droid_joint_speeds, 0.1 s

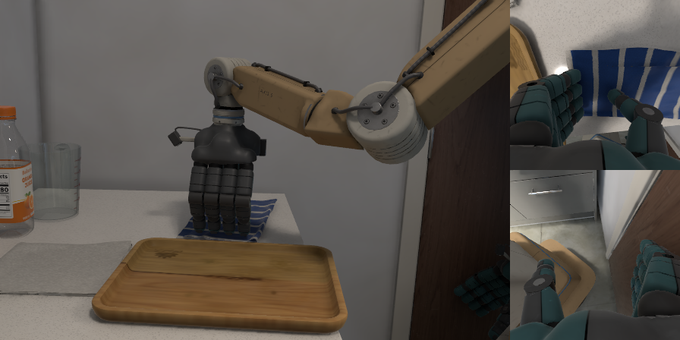R joints -24 8 65 80 -34 -15, 230 -226 621, 51 41 -75, 61 -80 -3, 156, tips 0 -96 181, 43 93 184, 14 93 184, -14 93 184, -43 93 184. L joints 27 30 77 29 -104 126, 539 418 946, -1 2 -100, 57 -82 -2, 50, tips 0 39 181, 43 -36 184, 14 -36 184, -14 -36 184, -43 -36 184. Torso joints 672. Camera -154 1108 1245, 65 -73 -21, -74 -67 3

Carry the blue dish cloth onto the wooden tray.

[0.00, 0.00, 0.00, 0.00, 0.00, 0.00, 0.00, 0.000, 0.000, 0.000, 0.000, 0.000, 0.000, 0.000, 0.000, 0.000, 0.000, 0.000, 0.000, 0.000, 0.000, 0.000, -0.01, -0.02, -0.08, -0.03, 0.08, -0.04, 0.68, 0.000, 0.000, 0.000, 0.000, 0.000, 0.000, 0.000, 0.000, 0.000, 0.000, 0.000, 0.000, 0.000, 0.000, 0.000, 0.000]
